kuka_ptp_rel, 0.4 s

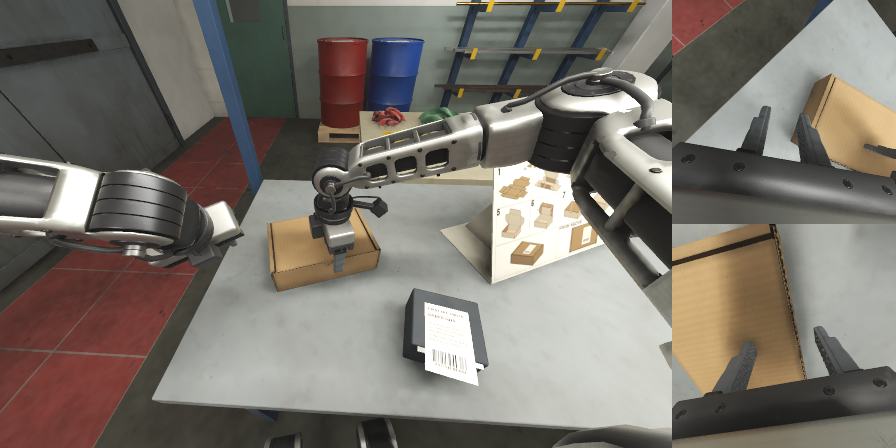R joints 98 20 -111 97 -88 70 -22, 436 -49 85, 5 1 -100, -99 -14 -5, 70. L joints 114 43 -118 134 -119 75 -62, 416 162 165, 53 8 -84, 34 -93 13, 32. Torso joints 400. Base. Head -8 44. Camera 121 -11 477, 71 -10 -69, -14 -99 0

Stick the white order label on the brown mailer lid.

R: PTP_REL {A1 3.38, A2 -0.54, A3 3.70, A4 -4.48, A5 6.40, A6 5.63, A7 -20.07}
R: GRIP(55.1)
L: PTP_REL {A1 -0.24, A2 -0.06, A3 -0.15, A4 -0.06, A5 -0.33, A6 -0.09, A7 0.13}
SET_torso({t1 1.6})
